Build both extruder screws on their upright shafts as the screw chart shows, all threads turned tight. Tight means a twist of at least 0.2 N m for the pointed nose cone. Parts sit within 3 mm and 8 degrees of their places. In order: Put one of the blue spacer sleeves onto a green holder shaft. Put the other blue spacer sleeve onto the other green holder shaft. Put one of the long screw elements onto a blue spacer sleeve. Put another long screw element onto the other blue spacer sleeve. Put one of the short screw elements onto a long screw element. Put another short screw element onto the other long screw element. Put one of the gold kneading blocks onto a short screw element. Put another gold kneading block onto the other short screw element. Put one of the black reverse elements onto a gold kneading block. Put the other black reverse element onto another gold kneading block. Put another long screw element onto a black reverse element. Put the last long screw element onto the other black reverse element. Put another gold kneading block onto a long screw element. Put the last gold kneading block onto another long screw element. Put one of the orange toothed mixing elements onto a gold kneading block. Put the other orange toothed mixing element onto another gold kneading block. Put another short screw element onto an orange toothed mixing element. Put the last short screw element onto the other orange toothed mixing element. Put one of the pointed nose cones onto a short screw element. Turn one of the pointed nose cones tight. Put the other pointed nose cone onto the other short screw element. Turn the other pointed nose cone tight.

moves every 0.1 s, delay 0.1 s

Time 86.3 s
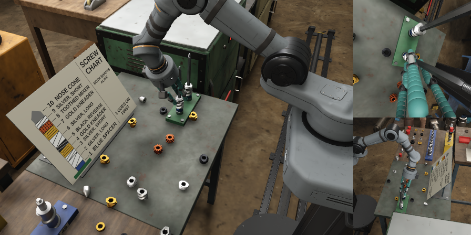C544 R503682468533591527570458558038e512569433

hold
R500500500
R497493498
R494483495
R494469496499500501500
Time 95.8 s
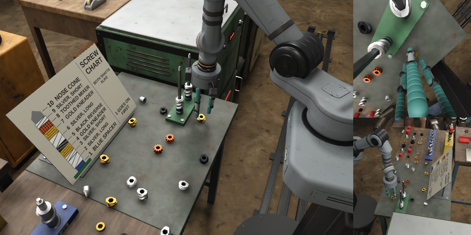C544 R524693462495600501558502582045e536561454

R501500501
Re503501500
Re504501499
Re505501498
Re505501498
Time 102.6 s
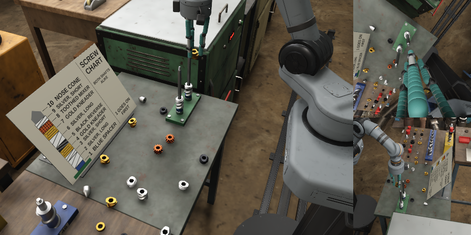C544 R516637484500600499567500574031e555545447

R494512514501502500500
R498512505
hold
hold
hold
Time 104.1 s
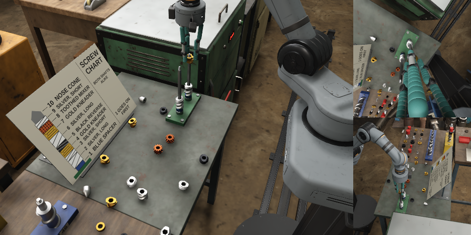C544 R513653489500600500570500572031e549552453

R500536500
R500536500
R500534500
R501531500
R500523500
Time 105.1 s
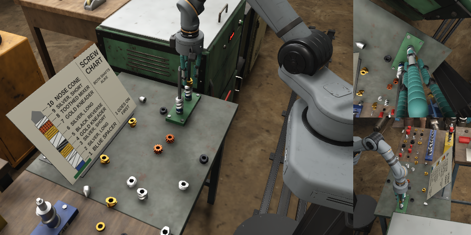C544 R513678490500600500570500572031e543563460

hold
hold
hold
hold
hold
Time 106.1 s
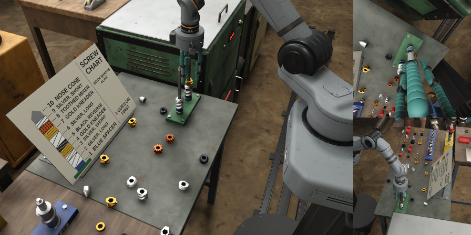C544 R514672490500600500570500572047e544560458

R500450500
R500448500
R497448499
R492451496
R479465489499501499500
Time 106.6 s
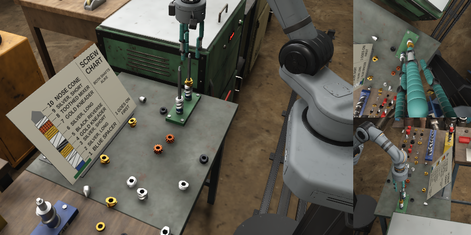C544 R512642489499600500570500572047e552548449

R465483481499503499500
R457503476500504499500
R457518475500504499500
R461527477500503500500
R464531479500503501500
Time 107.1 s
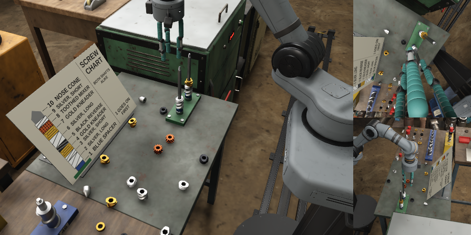C544 R492644477501600500574500567047e537553444

R465534480500503501500
R466536481501503501500
R467538481501503501500
R467538481500503501500
R468538482500503501500
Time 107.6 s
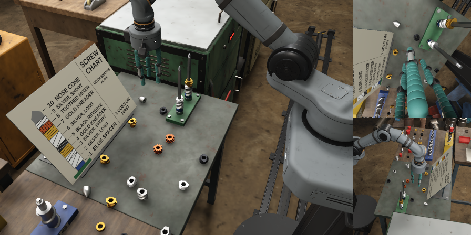C544 R476662467501600500577499563047e524563442

R468538483501503501500
R468539483
R469540483500502501500
R476541488500502502500
R484541492501501502500
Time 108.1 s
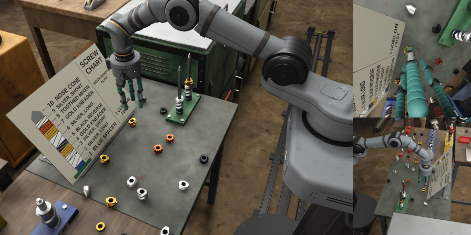C544 R458685457501600499580499559047e506586436

R492534497
R497524499
R499512501
R500504501500500501500
hold
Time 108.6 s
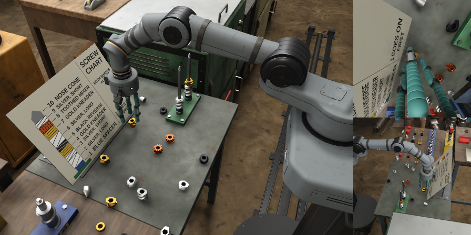C544 R456696457500600500581500559047e504594435

hold
R501502502
R502505503
R502508503
R501510501
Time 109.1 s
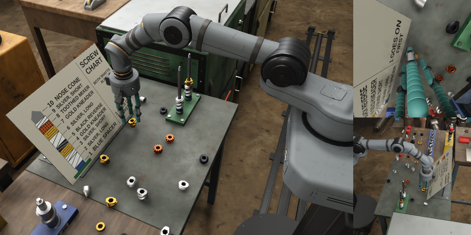C544 R457697457500600500581500559047e504595436

R500512500
R500511499
R499506500
hold
R500500500
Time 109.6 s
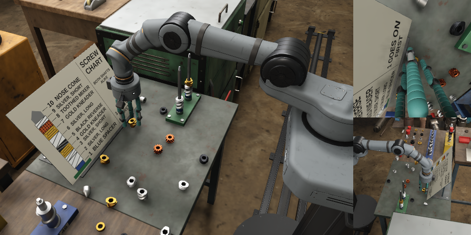C544 R457702458500600500581500559047e503599436

hold
R500500500500500500479
hold
hold
hold
hold
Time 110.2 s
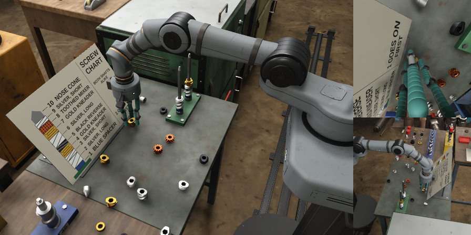C544 R457702458500600500581500559031e503599436

hold
hold
hold
R500490500
R500478500
R504463501500502500500
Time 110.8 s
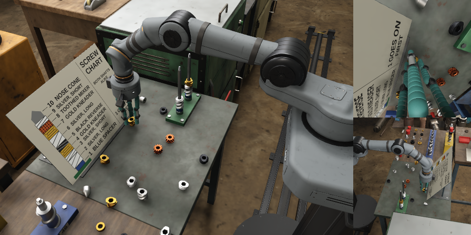C544 R457699458500600500581500559031e504597436

R510454502500503499500
R518450505500506499500e519458504
R525451506499508499500
R529451507499509499500
R530452507499509499500
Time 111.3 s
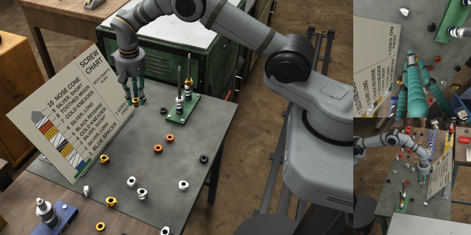C544 R467672460499600500587501550031e515571438

R529452507500509499500
R529453507499509499500
R531453507499510498500
R533455508499510498500
R535457509500511499500
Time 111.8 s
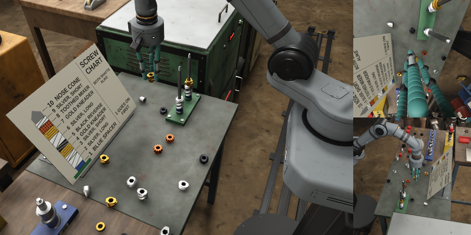C544 R483647464499600500594501534031e532552437

R537461509500512499500
R542474510499513499500
R543490511499514498500
R531506509500510499500
R515514504500505499500
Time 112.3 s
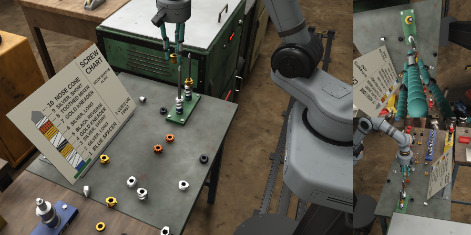C544 R503637469499600500599501513031e548543437

R505511500
R501504500
hold
hold
hold
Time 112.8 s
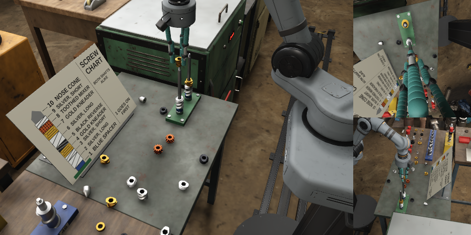C544 R504640469500600500599500511031e548543437

hold
R500502500
R500504500
R500505500
R500505500
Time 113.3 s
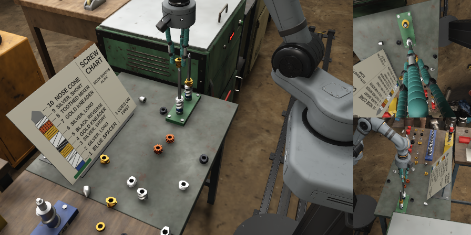C544 R504641469500600500599500511031e548543437

R500505500
R500505500
R501505500
R500505500
R500504500
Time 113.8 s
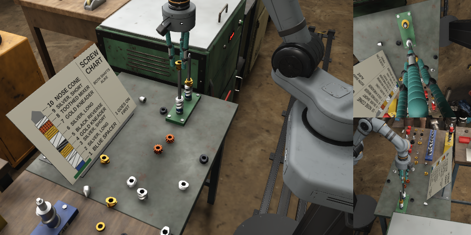C544 R504644469500600500599500511031e547544438

R500504499
R500505500
R500505500
R500505500
R501504500
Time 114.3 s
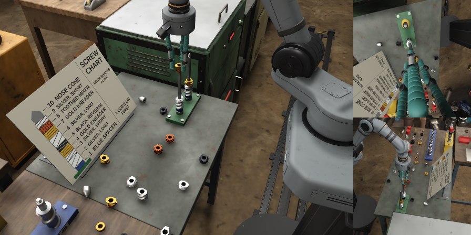C544 R504647469500600500599500511031e546545439

R500504500
R500504500
R500503500
hold
hold
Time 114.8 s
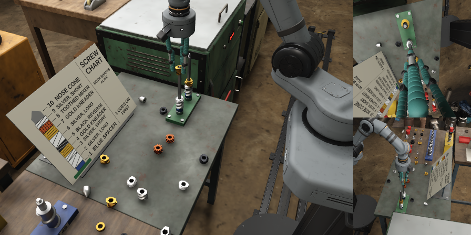C544 R504648469500600500599500511031e545545439

hold
R500508500
R500518500
R500527500
R500532500
R500535500
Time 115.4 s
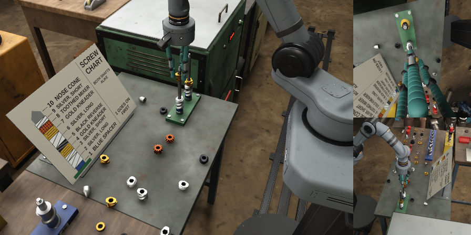C544 R504657469500600500599500511031e543548441

R500535500
R500532500e491517510
R501529500
R501522500
R500514500
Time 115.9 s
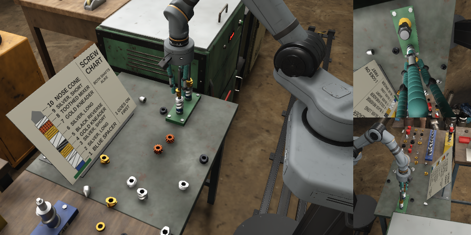C544 R504676469500600500599500511031e535558447

R500506500
R500501500
hold
hold
R500500500500500500516
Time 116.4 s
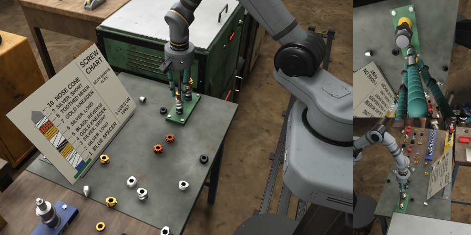C544 R504677469500600500599500511031e535559447

hold
hold
hold
hold
hold
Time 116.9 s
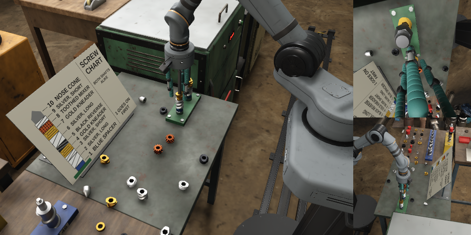C544 R504677469500600500599500511047e535559447

R500495500
R500485500
R500471500
R500459500
R500451500
